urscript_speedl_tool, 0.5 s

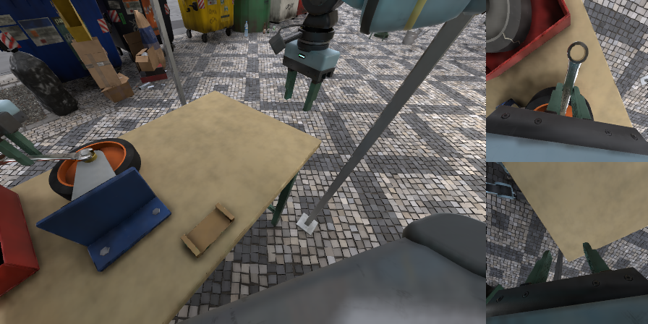R 144 230 417, 0 100 0, -54 -1 84, 60. L -528 307 285, 1 100 -5, -8 5 100, 18. Base. Camera 428, 0 75 66, 100 0 0

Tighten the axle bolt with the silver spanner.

speedl(in_tool([-0.003, 0.007, 0.005, 0.01, 0.00, 0.00]), a=5) # right
rq_move(115) # right
speedl(in_tool([-0.003, 0.029, 0.000, 0.00, 0.00, 0.20]), a=5) # left
rq_move(255) # left
set_base([0.000, 0.000, 0.000])
